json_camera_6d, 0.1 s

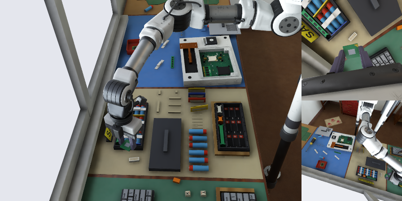R -77 140 1034, 7 72 69, 86 31 -41, 36. Base. Camera 1679, -8 -72 -69
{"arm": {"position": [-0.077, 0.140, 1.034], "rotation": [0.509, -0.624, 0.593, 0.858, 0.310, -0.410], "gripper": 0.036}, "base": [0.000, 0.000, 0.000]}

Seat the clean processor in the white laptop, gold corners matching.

{"arm": {"position": [-0.048, 0.101, 1.069], "rotation": [0.643, -0.569, 0.512, 0.761, 0.402, -0.509], "gripper": 0.000}, "base": [0.000, 0.000, 0.000]}
